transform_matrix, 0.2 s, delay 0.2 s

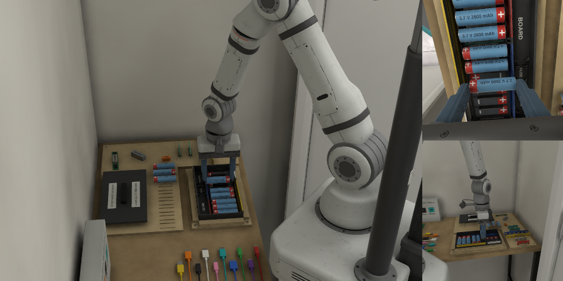R 451 4 56, 0 0 -100, 73 69 0, 64. Base. Camera -361 1096 1102, 50 -65 -56, -79 -61 0
matrix: -0.685 0.728 0.000 0.451 0.728 0.685 0.001 0.004 0.001 0.001 -1.000 0.056; gripper: 0.064
base: 0.000 0.000 0.000

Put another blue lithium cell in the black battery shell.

matrix: -0.686 0.728 0.001 0.447 0.728 0.686 0.002 0.000 0.000 0.002 -1.000 0.043; gripper: 0.054
